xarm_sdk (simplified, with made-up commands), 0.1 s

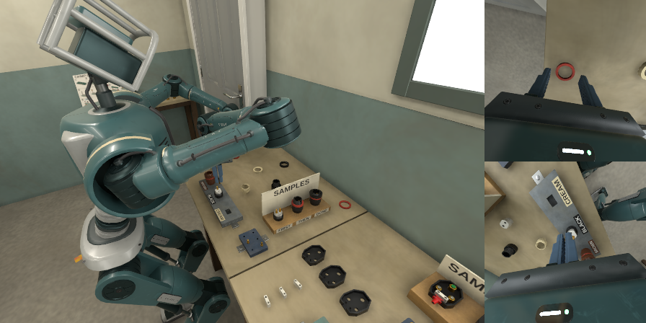R 279 -33 123, 0 0 -100, -94 35 0, 4. L 463 265 33, 0 0 -100, -5 -100 0, 54. Base. Camera 103 -684 598, 33 79 -53, 90 -43 -8
right.set_servo_cartesian([278.8, -33.3, 123.2, -179.9, -0.3, -110.3])
right.set_gripper_position(28)
left.set_servo_cartesian([462.8, 265.2, 32.9, -179.9, -0.1, -2.9])
left.set_gripper_position(421)
base.move(0.0, 0.0, 0.0)

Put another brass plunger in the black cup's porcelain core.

right.set_servo_cartesian([275.9, -14.5, 99.2, -179.9, 0.0, -110.3])
right.set_gripper_position(0)
left.set_servo_cartesian([462.8, 265.1, 33.0, -179.9, -0.1, -2.9])
base.move(-0.2, 0.0, 0.0)
